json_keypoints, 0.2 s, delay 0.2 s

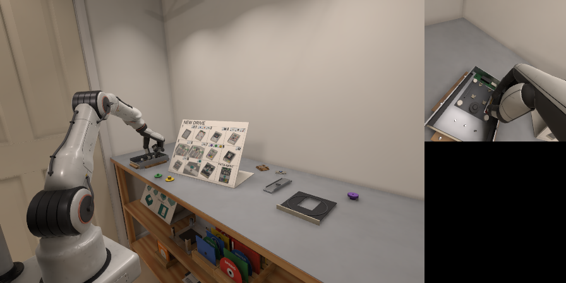R 713 401 46, -5 10 -99, 96 -25 -7, 8, tips 21 45 177, 22 87 178, 9 62 106, -14 57 94, -30 56 85. Base. Camera -138 -609 419, 81 54 -23, 54 -84 -7
{"arm": {"points": [719.4, 388.9, 165.6, 699.9, 404.9, 47.4, 727.1, 397.8, 45.3], "thumb": [21.4, 44.9, 176.9], "index": [22.5, 86.9, 177.6], "middle": [9.0, 61.9, 105.9], "ring": [-13.9, 57.1, 94.2], "little": [-29.9, 55.6, 84.9]}, "base": [0.0, 0.0, 0.000]}

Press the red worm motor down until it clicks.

{"arm": {"points": [721.0, 389.1, 164.3, 701.8, 404.9, 46.1, 728.5, 398.0, 44.0], "thumb": [21.5, 45.1, 176.5], "index": [22.2, 87.2, 177.5], "middle": [8.9, 62.2, 105.7], "ring": [-14.0, 57.0, 93.7], "little": [-29.5, 55.6, 85.0]}, "base": [0.1, 0.1, 0.000]}
